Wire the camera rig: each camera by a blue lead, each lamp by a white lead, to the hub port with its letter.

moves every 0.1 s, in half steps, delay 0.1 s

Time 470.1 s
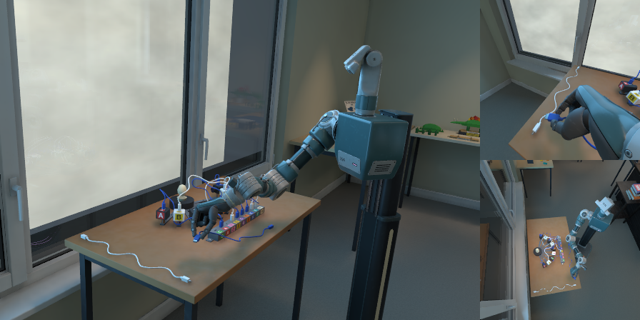C515 R480644560479583449405496532005t517532624i516558625m507545562r490543556l478542551e545631651

R535456496535462491500t501513497e465458492
R544472498536464493500e472464493
R546480502537464495500
R543488512535464497500
R538494522536464499500t501515495i503484494
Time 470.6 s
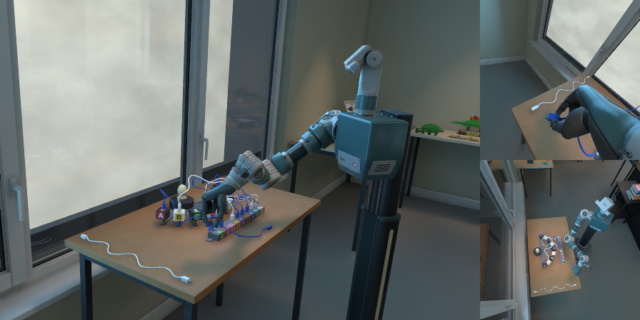C515 R490635561498597475400497497005t518532625i516559626m507545562r490543556l478542551e536621650

R527498537537464501500t500512496i502487496
R514498550536464504500t500514496i502486495
R502498563534464506500
R495500577533462509500t501513496
R486504588534464511500t501512496i502487495e481478580
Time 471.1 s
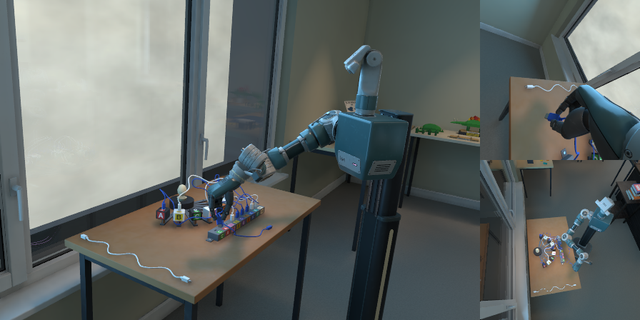C515 R494635575496600506407499464005t518532625i516559626m507545562r490543556l478542551e532616657

R481508597533464515500i502487496
R483516598532464518500
R490524600530464519500t500513496i502488496
R498530597529464519500
R506538592527464522500
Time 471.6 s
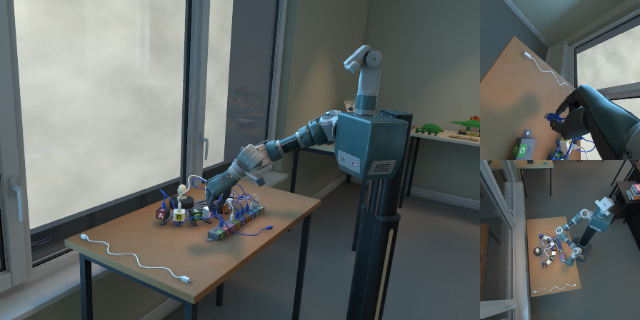C515 R488639602475592530424500435005t519532625i516559626m507545562r490543556l478542551e529612681

R519550580526464524500
R527558567524466525500
R526562548520470525500
R521560526514474520500e528504545
R512550510509484514500e515504524
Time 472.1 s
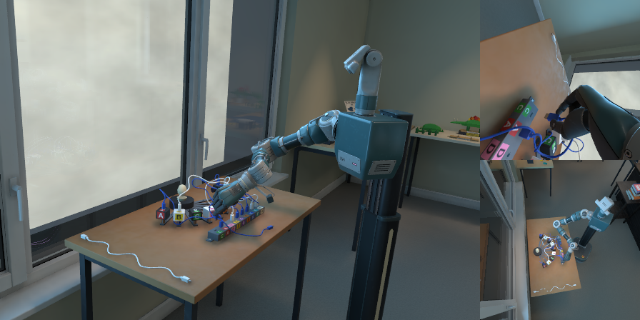C515 R492653620446576536446501416005t519532625i516559626m507545562r490543556l478542551e538612704

R505536502
R502520499501498502500
hold
hold
hold
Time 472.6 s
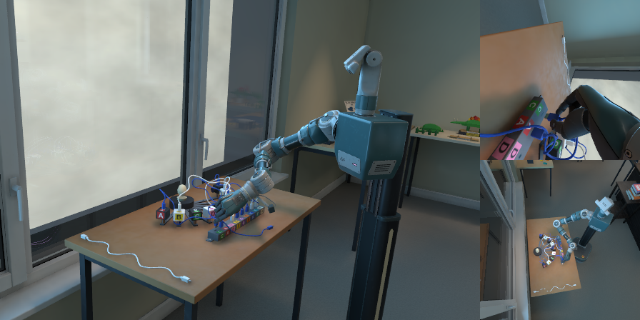C515 R492660621441573534451501413005t519532625i516559626m507545562r490543556l478542551e540613707

R504506499496498501500
R508512499
R506512500497498503500
R502506499
R497504499
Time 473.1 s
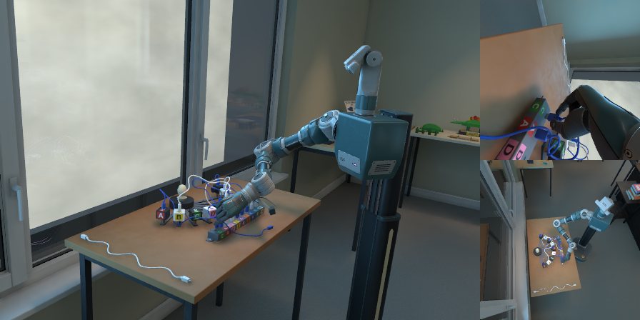C515 R493662621439573532452499412005t519532625i516559626m507545562r490543556l478542551e541614708

R497502499
R497502499
R497500499
R497500499
R497502499
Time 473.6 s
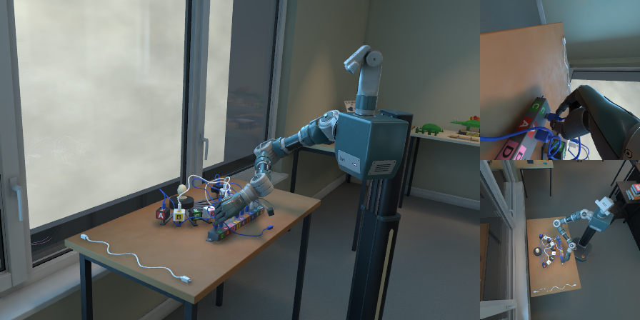C515 R492662621439573532452499412005t518532625i516559626m507545562r490543556l478542551e541614708

hold
R504502499t501513496i502486495
R506504500t502516495i503483493
R507504502t502518494i504481492
R505504502t502521493i504479491
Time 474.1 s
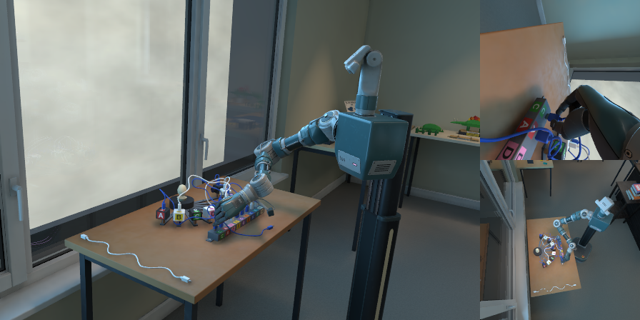C515 R492663621439573532452498412005t518532625i516558625m507545562r490543556l478542551e541614708

R503506501t502524491i504477490
Rt502526490i502474488
hold
Rt503526490i505475489
hold
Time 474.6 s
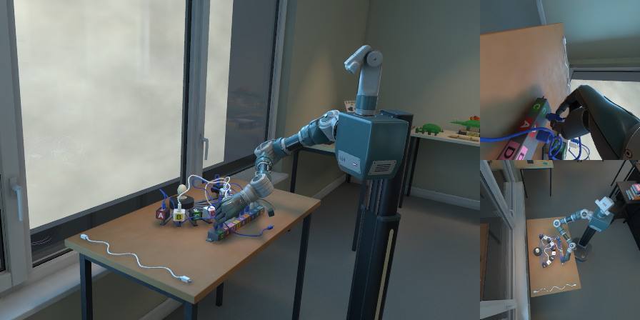C515 R492663621439573532452498412004t518532625i516558625m507545562r490543556l478542551e542614708

Rt504530488i506471486
R503506501t504533485i507468483
R503506501499500496500t504534484i507467482
R501506502493500486500
R497506503486500475500
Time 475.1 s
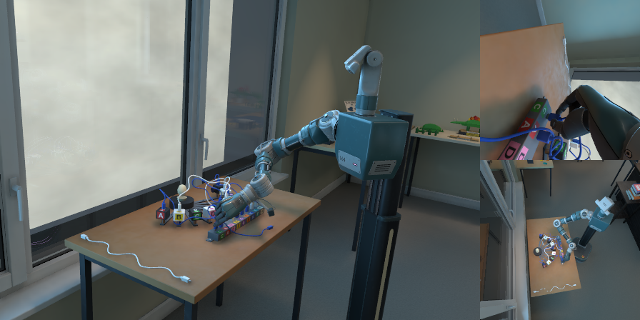C515 R492663621440574531452498412003t518533624i516558625m507545562r490543556l478542551e542614708

R498506505484500468500
R498506505483500466500
R500506504483500466500
R500508504484500468500
R500508504488500479500
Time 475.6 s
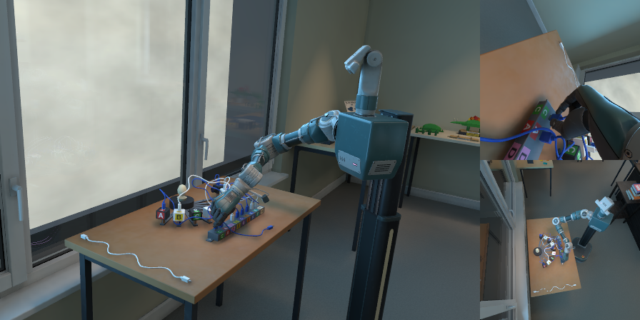C515 R492664621463591519452499412003t520533624i516558625m507545562r490543556l478542551e541608712

R503512503
R505514502t500534484i507466482
R503516503
R500518506
R499520509
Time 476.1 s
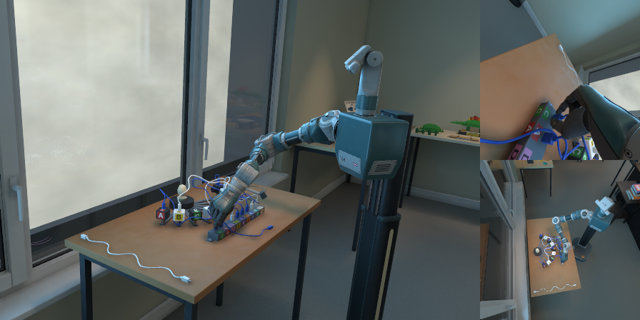C515 R492664621469594515452498412003t519534624i516559626m507545562r490543556l478542551e541607714

R502522510
R504522509
R505522509
R507522506
R506522504
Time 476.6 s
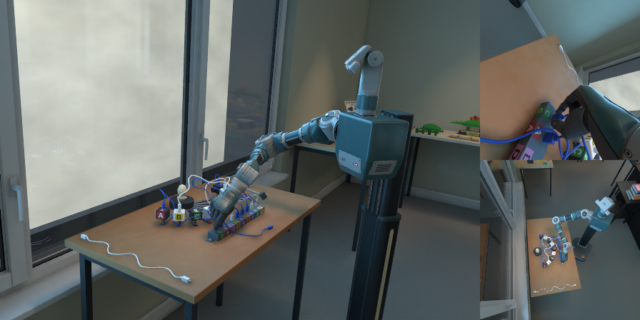C515 R492665621468594514453497412003t517534624i516559626m507545562r490543556l478542551e541607714

R503522503
R500522504
R498520505
R498520507
R497520510
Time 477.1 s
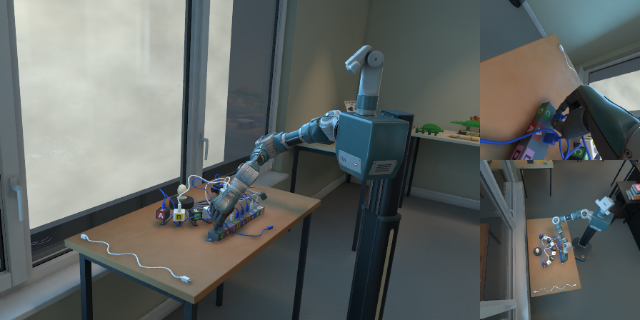C515 R492665621468594514452497412003t517534624i516559626m507545562r490543556l478542551e541608714

R499520509
R501522508
hold
hold
R500516506
